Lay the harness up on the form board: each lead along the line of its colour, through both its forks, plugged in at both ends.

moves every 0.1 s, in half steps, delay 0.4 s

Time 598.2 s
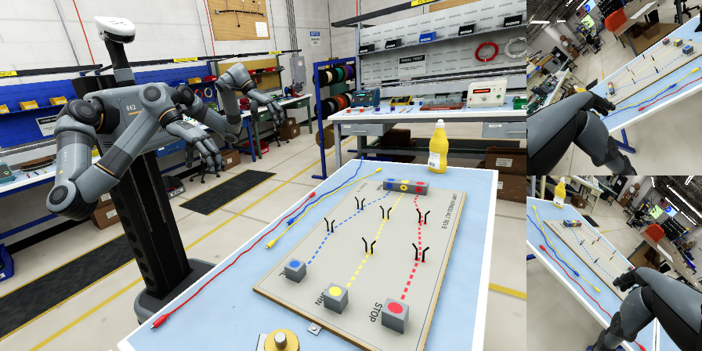C521 R449553430501600500586499450096t517487622i529606624m506607625r482607621e361560412 L495546515499600500414499550096t517513622i529394623m506393625r482393621e451562585

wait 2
Lr501511501
Lr504542495
Lr505562468
Lr503550450
Lr501523458
hold
Lr500501493
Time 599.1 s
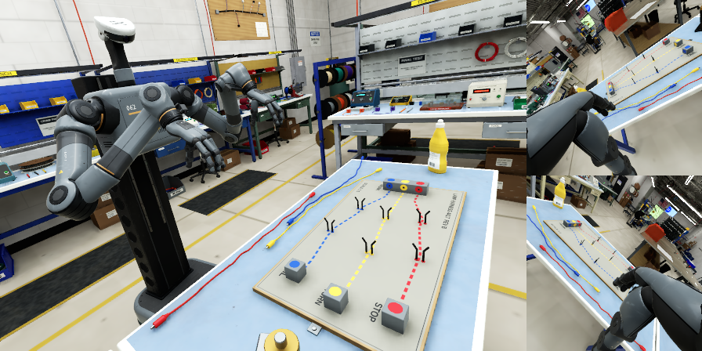C521 R449553430501600500586499450096t517487622i529606624m506607625r482607621e361560412 L495546515499600500414499550096t517513622i529394623m506393625r485424620e451562586

Lr500499495
hold
Rr501490501
Rr504458495
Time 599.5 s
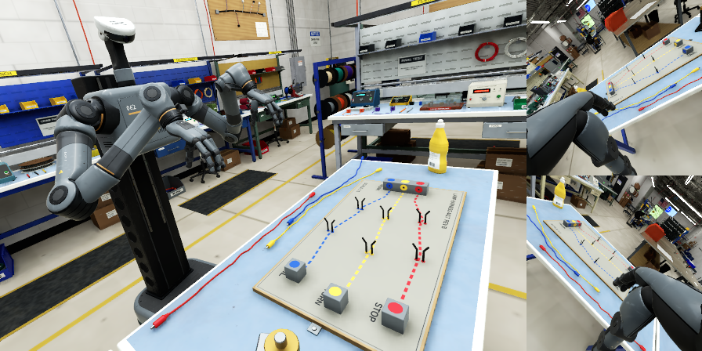C521 R449553430501600500586499450096t517487622i529606624m506607625r482607621e361560412 L495546515499600500414499550096t517513622i529394623m506393625r487461571e451562585

Rr505437468
Rr503450449
Rr501478455
hold
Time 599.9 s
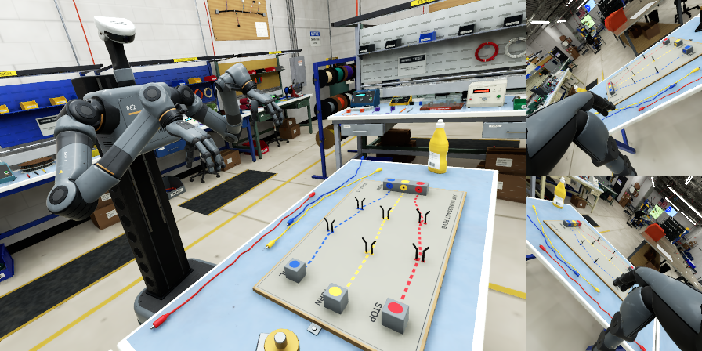C521 R449553430501600500586499450096t517487622i529606624m506607625r482604621e361560412 L495546515499600500414499550096t517513622i529394623m506393625r487460567e451562585

Rr500500492
hold
B504500499
B513500497
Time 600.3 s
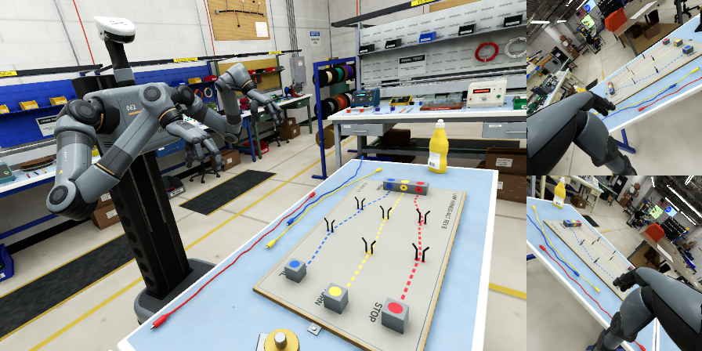C521 R449553430501600500586499450096t517487622i529606624m506607625r487540571e361560412 L495546515499600500414499550096t517513622i529394623m506393625r487460567e451562585

B525500493
B536500489
B547499487
B555499485
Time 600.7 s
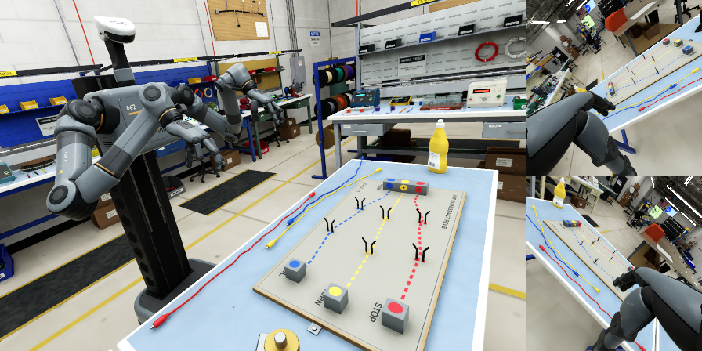C521 R449553430501600500586499449096t517487622i529606624m506607625r487540567e361560412 L496546515500600500414499550096t517513622i529394623m506393625r487460567e451562585

B561499484
B563499485
B564499484
B561499485
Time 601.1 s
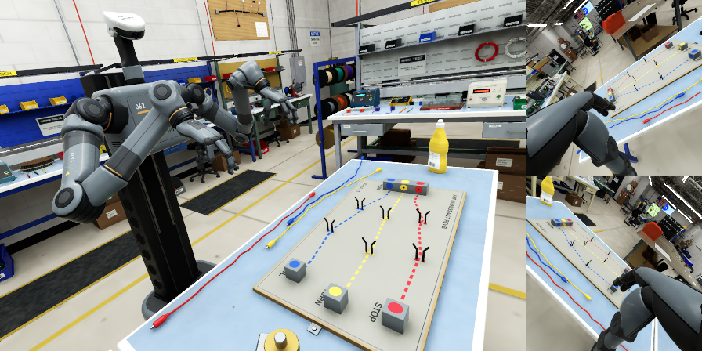C521 R461553418501600500585499447096t517487622i529606624m506607625r487540567e371560404 L511546501500600500415500553096t517513622i529394623m506393625r487460567e466562575

B555499486
B547499488
B538500491
B528500494
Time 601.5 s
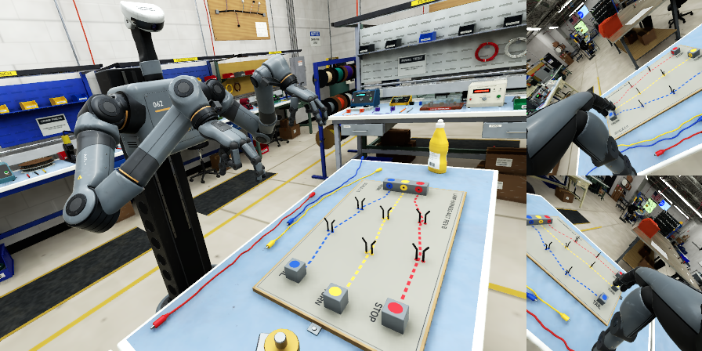C521 R480554398501600500582499442096t517487622i529606624m506607625r487540567e388560389 L533546479499600500418499557096t517513622i529394623m506393625r487460567e492562555

B516500496
hold
hold
hold
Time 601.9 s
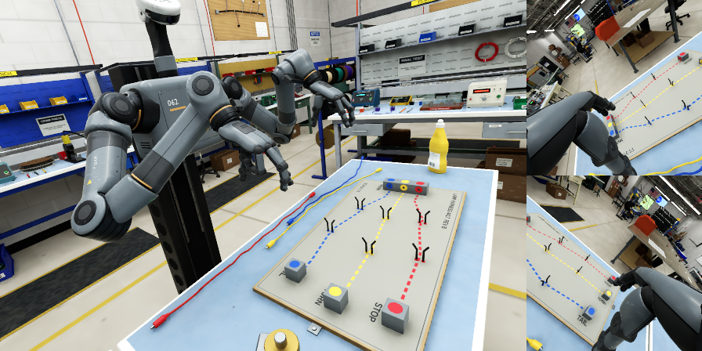C521 R491554385501600500580499440096t517487622i529606623m506607625r487540567e401560377 L547546464499600501420499560096t517513622i529394623m506393625r487460567e511562539

hold
hold
hold
hold
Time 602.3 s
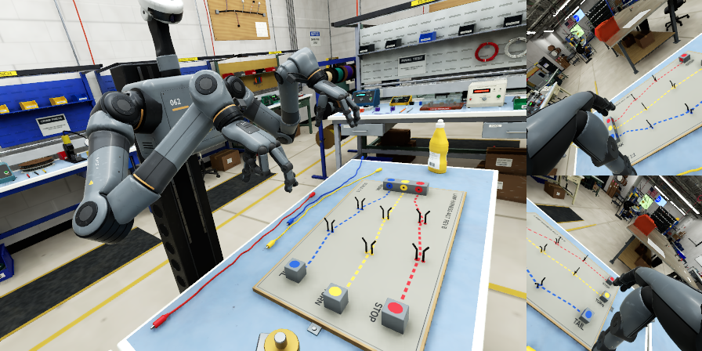C521 R493553382501600500580499439096t517487622i529606623m506607625r487540567e404560375 L550546461499600500420499561096t517513622i529394623m506393625r487460567e515562536

hold
R490506496504500506500t500505501i500496501m500495500 L498508502504500506500t500495501i500504501m500505500e506494502
R480516488508500512500t500510502i499490501m500489500 L496518502508500512500t500490502i499510501m500511500e510488508
R464528481512500516500t500514502i499488501m500488500 L492532504510500514500t500486502i499511501m500512500e504486522
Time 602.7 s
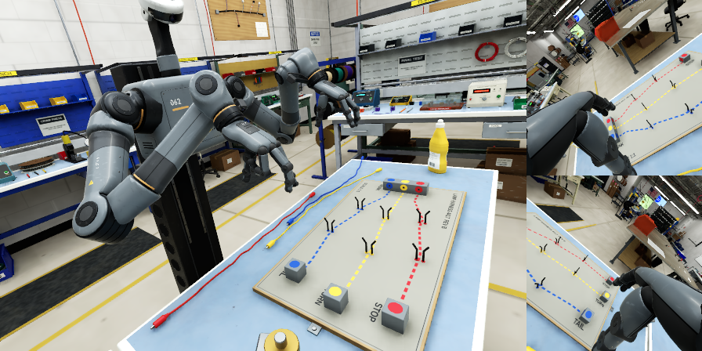C521 R493554382501600500579499439096t517487622i529606623m506607625r487540567e404560375 L550546461499600500420499560096t517513622i529394623m506393625r487460567e515562536

R447538475514500518500t500511501i499488500m500488500 L488546510510502514500t500488501i499512500m500512500e497484538
R433546470512502518500t500507500i499489500m500488500e432500504 L482556514510502514500t500493500i499511500m500512500e493480552
R425550466512502518500i499489500m500488500e406474488 L480562514508502512500i499511500m500512500e489476558
R421552464510500514500t500504498i499489500m500488500e396466492 L480566514506502510500t500497498i499511500m500512500e481488548
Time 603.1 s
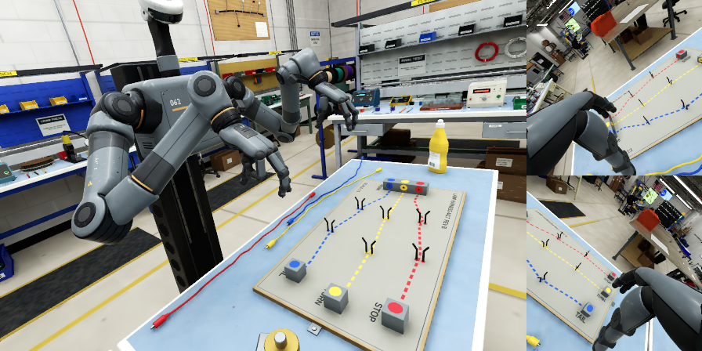C521 R490556381495600504579506440089t517493623i528598625m506599625r487540567e403561375 L549549462494600504421492560089t517507623i528402625m506401625r487460567e516561537

R421552466508500510500t500509500i499489500m500488500e402482514 L480566514506500508500t500491499i499511500m500512500
R423554468506502508500t500511500i499488500m500488500 L478564514t500489500i499512500m500512500
R421554468504502508500t500511500i499495500m500495500 L478564516500502500500t500488500i500505500m500505500
R421552466t500510500i499495500m500495500 L480564516t500489500i499506500m500505500
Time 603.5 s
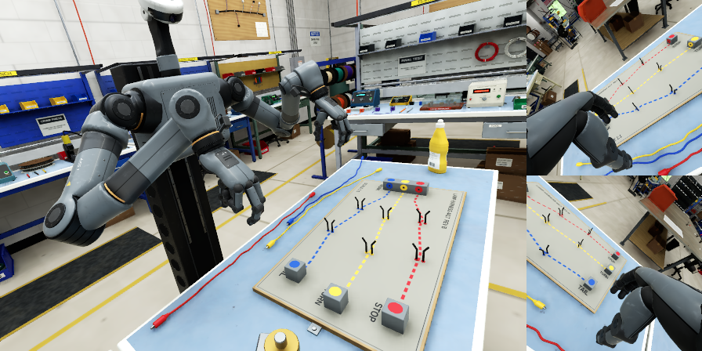C521 R475566374482597514577523440064t517503624i527583625m506584625r487540567e388559375 L546562465485598512423481560064t517497624i527416625m506416625r487460567e514557547

R421552468498502498500t500510500e420506570 L480566516498502498500t500490500e445520527
R419554468494502492500t500507499i499493499m500494499r500500499e420510586 L478566516498502496500t500493499i499507499m500506499r500500499e439520527
R419554470492502490500t500501500i500499500m500499500r500501500 L476564517496500494500t499500500i500501500m500501500
R423552472486500484500t500502500i500499500m500499500 L476560519494500492500t499500500m500501500
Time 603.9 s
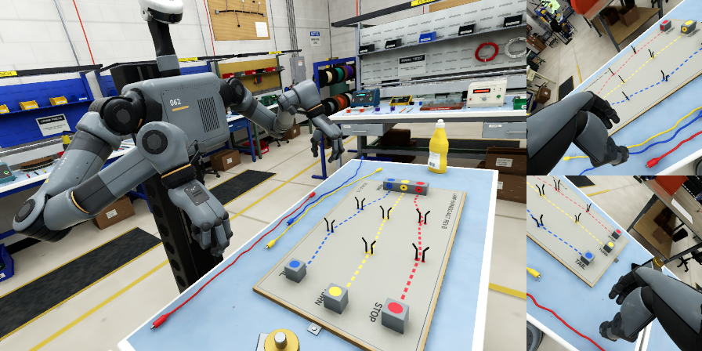C521 R457578367477596518575529441040t517516624i526572625m506572625r487540567e368557381 L541576468482597514424477561040t517484624i526428625m506428625r487460567e507559555

R427550474481500476500t501515497i500494499m500494498r500500499 L474558521496502492500t501487497i500505498m500506498r500500499
R438544479479502476500t500502500i500501500m500501500r500499500 L473550523496502494500t500499500i500499500m500499500r500500501
R450538483482502480500 L474542521t500501501r500500501
R466528487488500488500r500500501 L480530516498500498500
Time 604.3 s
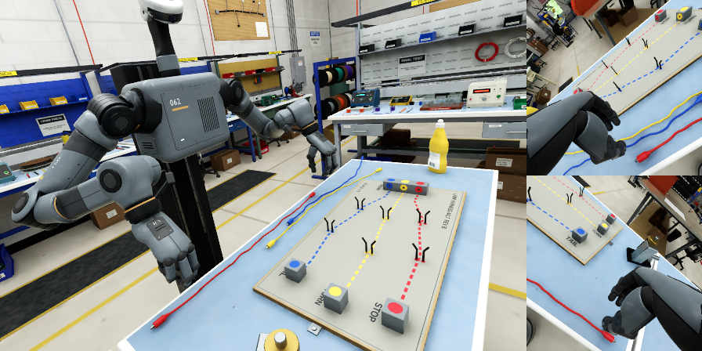C521 R442588361482597516576524439027t517523623i525567624m506568624r487540566e350558399 L537589471485598512424480561027t517477623i525433624m506432624r487460566e495562562

R482518492496500496500 L486518510498500496500
R492510496
L498502500
hold
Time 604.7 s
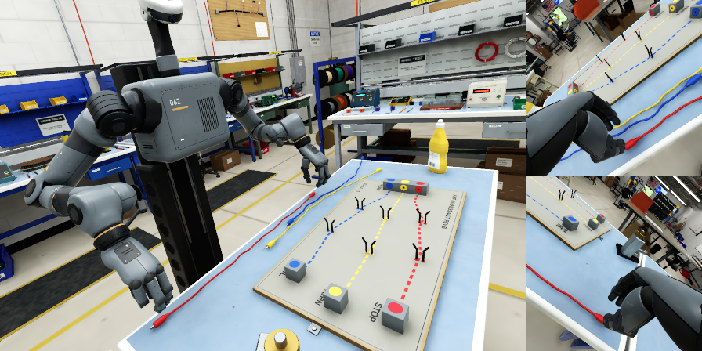C521 R428599355499600501578501437025t517526623i525568625m506568624r487540566e338555422 L531600476489599509424486563026t517475623i525432625m506432624r487460567e483561569

hold
R502512502 L494512504496500496500
R502526504 L488524506492500490500
R502536504500502500500 L484532508490500488500
R504540504 L484534508490502488500
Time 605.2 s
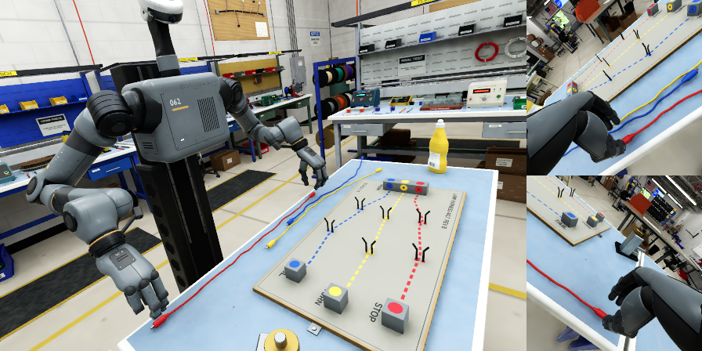C521 R426601354500600500578500437027t517525624i525569625m506569624r487540567e337554425 L529602477491599508423488563028t517475624i525431625m506431624r487460567e479560571

R504532504 L490530506494502490500
R500522502 L496520502498500496500
R500514500 L498514500
R500510500 L500510500
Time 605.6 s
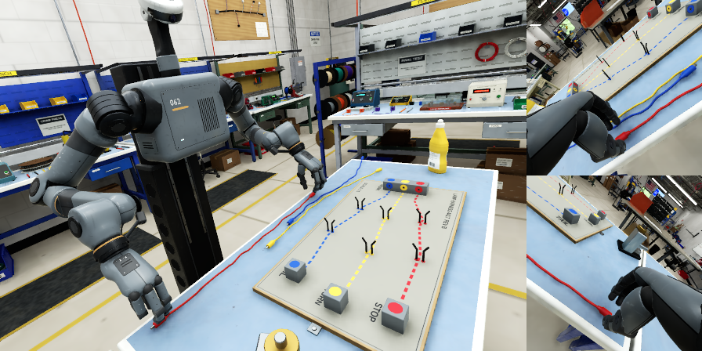C521 R426605355500600500577500437027t517525624i525569625m506569624r487540567e338556426 L527606478496600503423495563028t517475624i525431625m506431624r487460567e472559574

hold
hold
hold
R500502500i500501500
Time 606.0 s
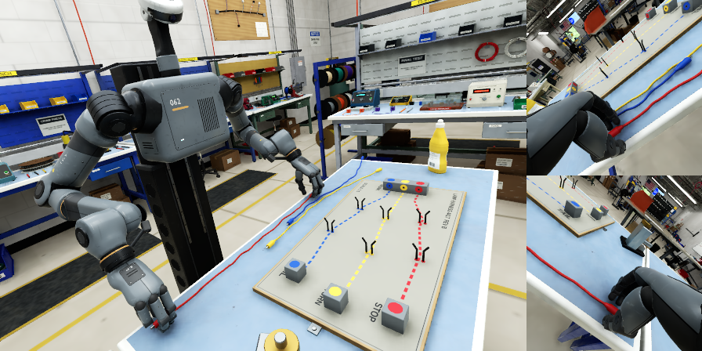C521 R427611355500600500577500436027t517525624i525568625m506569624r487540567e339557427 L526611479500600500423500564028t517475624i525431625m506431624r487460567e467559575

R500500502t500503500i500498500m500498500 Lt500496500i500503500m500502500
Rt500505500i500496500m500495500 Lt500494500i500505500m500505500
Rt500505500 Lt500498500i499505500
Rt500504500i500495500m500495500 Li499505500m500505500
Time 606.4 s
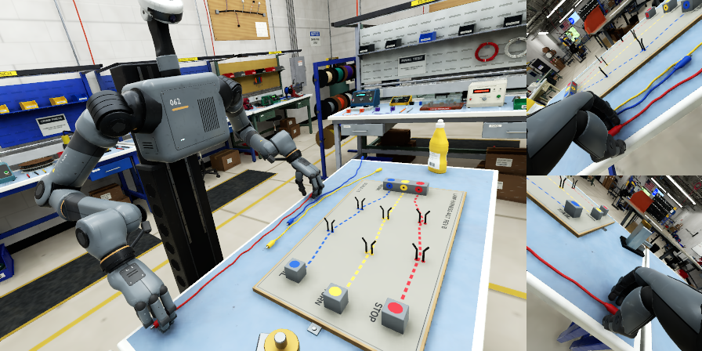C521 R427611355500600500577500436027t517525624i525568625m506569624r487540567e340557427 L526612479500600500423500564028t517475624i525431625m506431624r487460567e467559574

Rt500504500i500495500m500495500 Li499505500m500505500
R500500498t500504500i500495500m500495500 Li499506500m500505500
Rt500504500i500495500m500495500 Li499506500m500505500
Rt500505500i500495500m500495500 Li499506499m500505500
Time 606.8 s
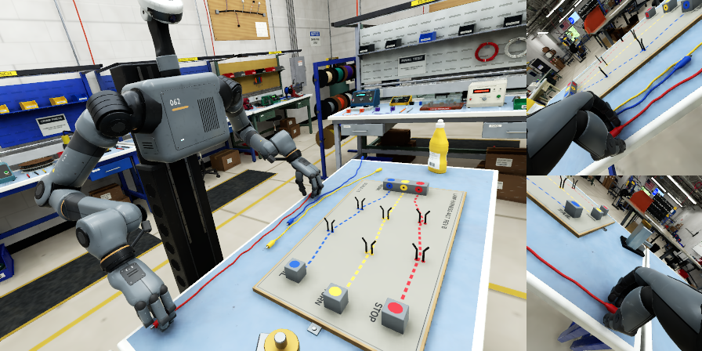C521 R427611355500600500577500436020t517529624i525565625m506565624r487540567e340557428 L526612479500600500423500564022t516474624i525436625m506435624r487460567e467559574

R500500500t500500499i499495500m500501500 Li499506499m500505500
Rt501509497i500496498m500496498r500500499 Li500505500m500505500
Rt503525490i499489495m500489494r500500497 L500500500t500496499i500501500m500501500
Rt505536483i499484492m500483491 Lt501490498i500501499m500502499r500500499
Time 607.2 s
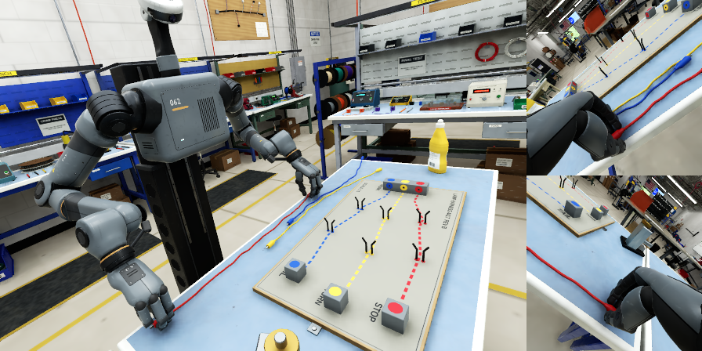C521 R427611355500600500577500436010t517532624i525559625m506559625r487540567e339557427 L526612479500600500423500564016t516474624i524442625m506441625r487460567e467559574

Rt503528488i499486494m500487494r500500497 Lt501488498i500503499m500503499r500500498
Rt503527488i499485494r500500497 Li500505498m500504498r500500497
Rt503528487m500487493r500500497 Lt501491498i499507497
Rm500486492r500500497 Lt501490497m500505497r500500498
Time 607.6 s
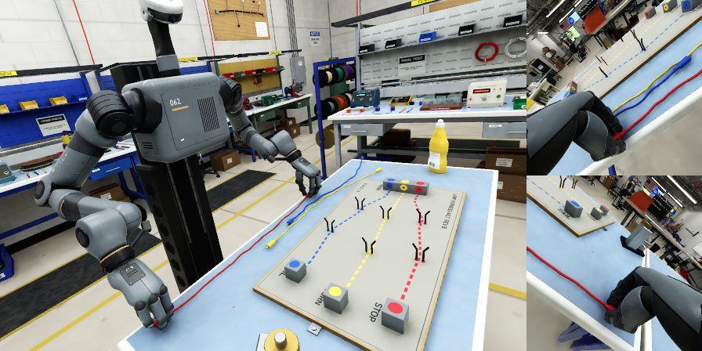C521 R427611355500600500577500436006t517534623i524558624m506558624r487540566e339557427 L526612479500600500423500564011t516474624i524447625m506446625r487460567e467559574

Rt504529487i499484493r500500497 Lt501488497i499507497
Rt504530486i499483492m500485492 Lt501487497m500505498
R500494500t504531485r500501498 L500494500t501486496i499508497m500506497r500499499
R502488500r500501498 L500488500t501485496
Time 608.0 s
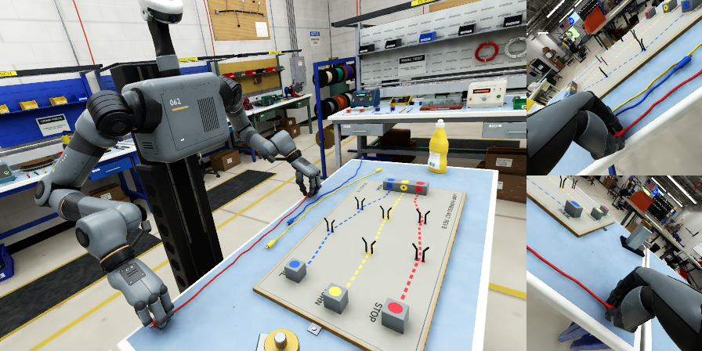C521 R427611355500600500577500436005t517536623i524558625m506558624r487540562e339557427 L526612479500600500423500564007t517470624i524447625m506446624r487460564e467559574

R504474498t504532484i499482492m500484491 L504476496502500504500i499509497m500507497
R510462498t505533484r500501499 L508464490506498510500t502484495m500507496r500500499
R520456500500498500500t505533483 L514456488512498516500t502483495i499510496m500508496
R530454499t505534483i498481492m500483491r500502499 L520452490518498522500t502482495
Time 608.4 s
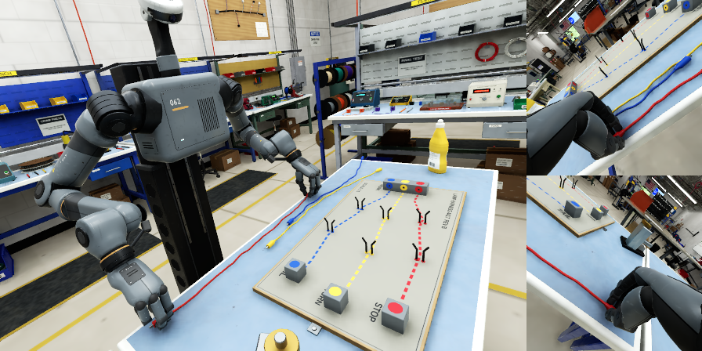C521 R427610355500600500577500436005t517536623i524557624m506557624r487540559e339557427 L526611479500600500423500564007t517470624i524447624m506447624r487459563e467559575

R542450501502496504500t505535482i498481491 L530450493516498520500t502481494i499511495m500508496
R554450505506496506500m500482490 L538450497510498512500t502480493r500500499
R566452511506496508500t505536481i498480490 L548452507502496502500t502479493i499511495m500509495
R576456514504496506500t505536480i498479490 L556456519494496492500t503478492i499512495
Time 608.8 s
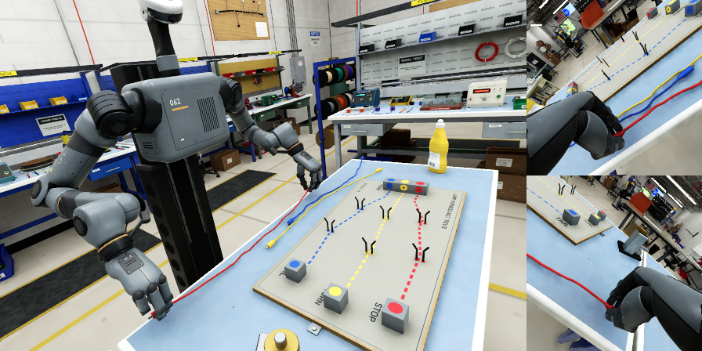C521 R428604355500600500577500436004t517536623i524557624m506557624r487542557e339557425 L527606478495600504423494563006t517470624i524447625m506447624r487459562e475560572

R582462518 L563460529488496484500
R587464522500496500500 L567464534486496480500t503476491i499513494m500511494
R587466524498496496500 L569468534488496482500
R587468522496496492500 L571470532490496486500t503475491i499514494r500499499
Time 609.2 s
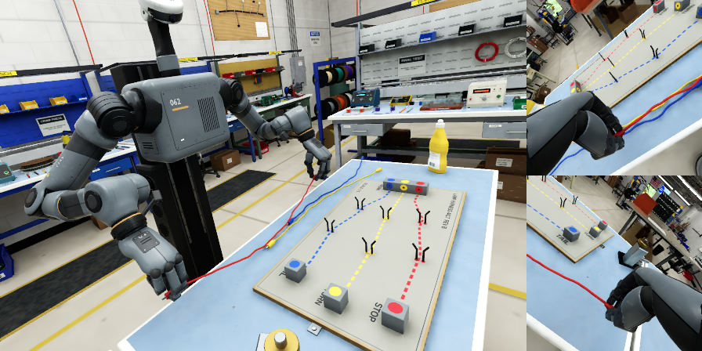C521 R441593356496600503579505439004t517536623i524557624m506557624r486543556e345559411 L535594477484598513423480560006t516469624i524447624m506447624r487459561e488561567

R589468522496496492500 L573468532494496490500t503474490i499515493m500512493
R586470518496498494500 L571468528
R588470512498498496500 L570470520500498498500t503472489i499516493m500513493r500500499
R588474504500496498500 L570474510500496500500t504471488i499516492
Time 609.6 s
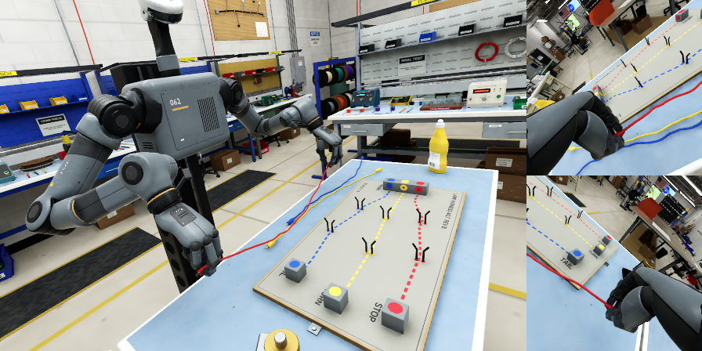C521 R459585361496600503580505441004t517537623i524557624m506557624r486543556e359564396 L550586484496600503419495559005t517469623i524447624m506447624r487459561e485559570

R586476492 L568476494500496500500
R582480478500496500500 L566478481t504469487i499517492m500514492
R579484464 L563482469500498498500
R581486456500498498500 L561484457500496498500t504468486i499518491m500515491r500500499
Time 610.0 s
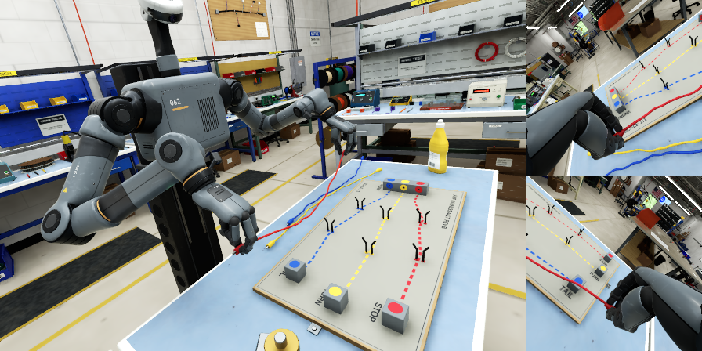C521 R478578364500600500582500442004t517537622i524557624m506557624r486543556e376566387 L566579489500600500418500558005t516469623i524448624m506447624r487458560e491557569

R581486450500498498500 L561486451t505467485
R579488446500496498500 L561488447500498500500
R579488446 L561488445t505465484i498519490m500516490
R579488444500498498500 L559486445498498500500
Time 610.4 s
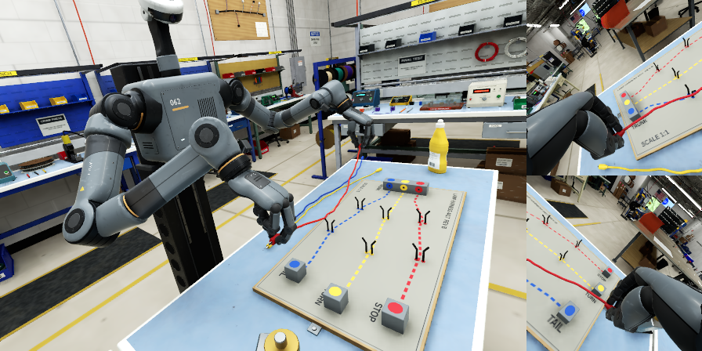C521 R497573360499600500583501445004t517537622i524557624m506557624r486543556e395564379 L581574486500600500417500556005t516469623i524448624m506447624r487458559e503555563

R579488446 L559486445498496498500t505464483i498520490m500517490r500499499
R577488446498498498500 L561488447500496498500t506463482m500518489
R577488446 L559488447
R573490448500498498500 L555488451500498498500t506462481i498521489
